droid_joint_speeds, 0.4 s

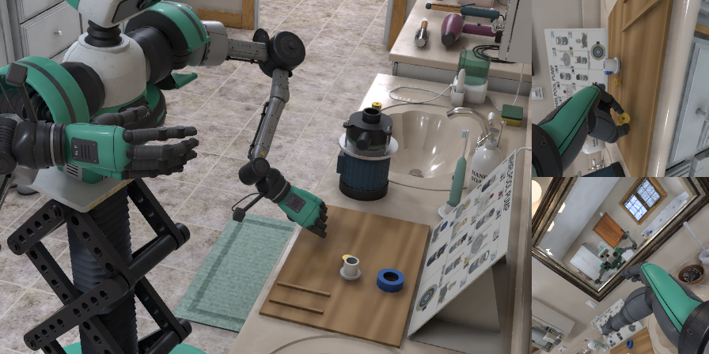R joints 20 51 40 117 -80 67 -112, 426 -334 585, 31 95 -4, 95 -31 6, 96, tips 15 -12 123, 21 106 124, 4 106 125, -13 107 122, -28 104 102. L joints 75 59 -118 124 -1 -79 64, 411 269 41, 21 62 -76, -95 32 0, 10, tips 15 -29 124, 15 -63 125, 7 -45 63, -10 -42 56, -22 -42 51. Torso joints 285. Base. Camera 1015 -1106 1077, -41 75 -51, 87 50 4

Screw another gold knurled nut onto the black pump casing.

[0.00, 0.01, 0.00, 0.00, 0.00, 0.00, 0.00, 0.00, 0.000, 0.000, 0.000, 0.000, 0.000, 0.000, 0.000, 0.000, 0.000, 0.000, 0.000, 0.000, 0.000, 0.000, 0.000, 0.18, 0.41, 0.05, 0.05, 0.38, 0.81, 0.02, 1.00, 0.000, 0.000, 0.000, 0.000, 0.000, 0.000, 0.000, 0.000, 0.000, -0.001, -0.003, -0.002, 0.000, 0.000, 0.000, -0.002, 0.000, 0.000, 0.000]
